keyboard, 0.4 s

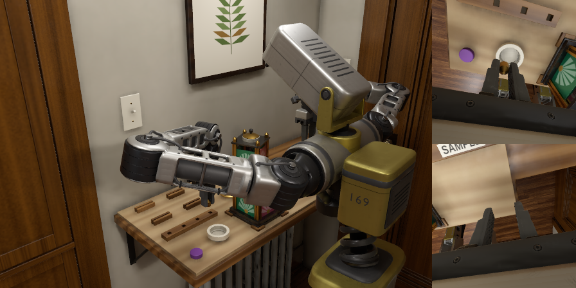R 329 519 1318, 0 100 0, 74 1 68, 33. L -36 567 970, -1 100 0, 74 0 68, 15. Base. Camera 702, -1 37 93, 100 2 0

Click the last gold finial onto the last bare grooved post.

L> d86 r36 w30 x15
